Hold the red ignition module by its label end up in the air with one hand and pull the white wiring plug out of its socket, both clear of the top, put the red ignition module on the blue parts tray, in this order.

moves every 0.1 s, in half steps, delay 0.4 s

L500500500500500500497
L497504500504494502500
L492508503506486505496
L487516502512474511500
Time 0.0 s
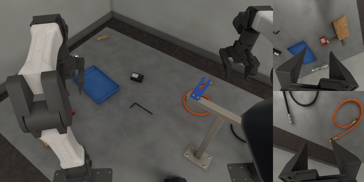C551 R601660392499600497400499496075 L442646361501600498400501496075

L481522504519464513497
L478528503525456514500
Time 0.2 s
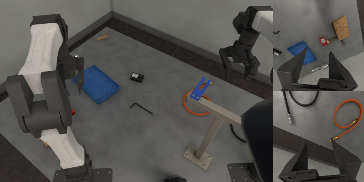C551 R601660392499600497400499496075 L442646361500600499400500495072

L473534507528452515496
L471542508529448514500
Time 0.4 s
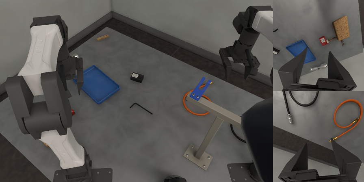C551 R601660392499600497400499496075 L441648362497600502401498487068

L472548510532446514500
L474554508531450513500
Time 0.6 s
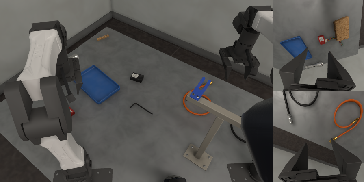C551 R601660392499600497400499496075 L439651362492599509404495473065

L477558506527458510500
L482556503519468506500
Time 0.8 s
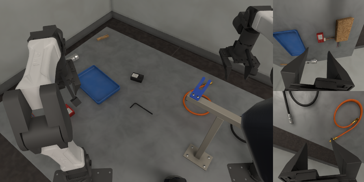C551 R601660392499600497400499496075 L437655364485597517410494457061

L489552498514478502497
L492540496508486501500
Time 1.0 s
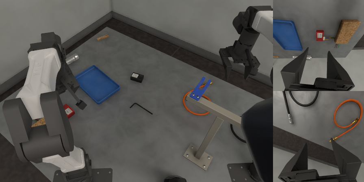C551 R601660392499600497400499496075 L434661365476594525421496438061

L497528495
L498516497
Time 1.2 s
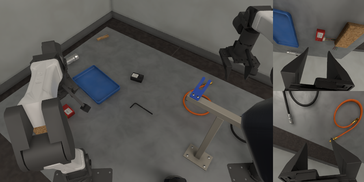C551 R601660392499600497400499496075 L433666365472592527427498432061

hold
hold
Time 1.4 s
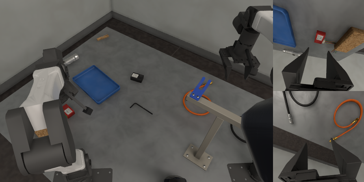C551 R601660392499600497400499496075 L432671365471591529430500429058

L497504500
L502520499497504500500
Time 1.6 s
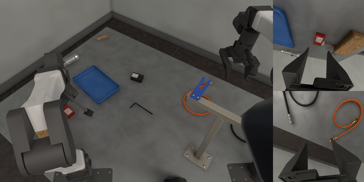C551 R601660392499600497400499496075 L432672365470591529430500428058

L504540499490508497500
L504552499487510495500
L503554500488510496500
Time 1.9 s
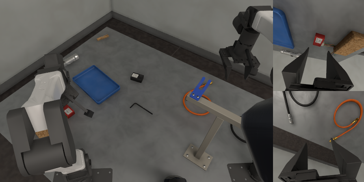C551 R601660392499600497400499496075 L432672365471591529430500428058

L503550498492508499500
L505544497494506499500
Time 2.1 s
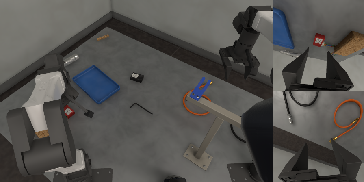C551 R601660392499600497400499496075 L433674365471592528429499430058

L506536498496504498500
L504528499
